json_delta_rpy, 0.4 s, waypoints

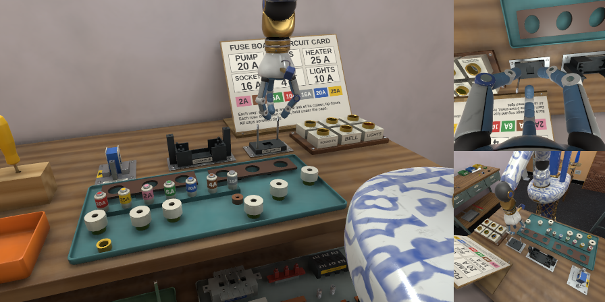R 583 92 127, 0 1 -100, 57 82 1, 32, tips 0 -24 146, 21 12 147, -21 12 147. Base. Camera -110 384 371, 88 -21 -43, -24 -97 -4

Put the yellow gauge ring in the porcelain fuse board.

{"arm": {"position": {"x": -80.9, "y": 134.3, "z": -0.5}, "rotation": {"roll": -0.1, "pitch": 0.8, "yaw": -2.6}, "thumb": {"thumb_x": 0.0, "thumb_y": -0.5, "thumb_z": 0.0}, "index": {"index_x": 0.5, "index_y": 0.2, "index_z": 0.0}, "middle": {"middle_x": 0.3, "middle_y": 0.0, "middle_z": -0.1}}, "base": {"forward": 0.1, "left": -0.1, "turn_left": 0.0}}
